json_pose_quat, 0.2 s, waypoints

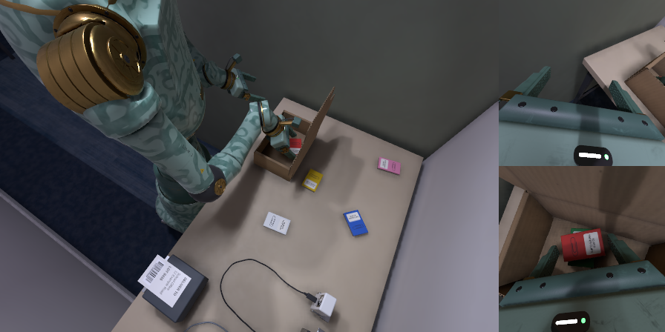R 441 -73 32, 61 -8 -79, -13 -99 0, 91. L 336 183 71, 84 15 -53, 18 -98 1, 110. Base. Camera 227 -551 765, 5 49 -87, 99 -10 1
{"right": {"position": [0.441, -0.073, 0.032], "rotation": [0.021, 0.943, -0.061, 0.326], "gripper": 0.091}, "left": {"position": [0.336, 0.183, 0.071], "rotation": [0.040, -0.870, -0.080, -0.485], "gripper": 0.110}, "base": [0.000, 0.000, 0.000]}

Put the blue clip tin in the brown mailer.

{"right": {"position": [0.439, -0.073, 0.037]}, "left": {"position": [0.335, 0.183, 0.070], "rotation": [0.038, -0.870, -0.083, -0.484]}, "base": [0.000, 0.000, 0.001]}
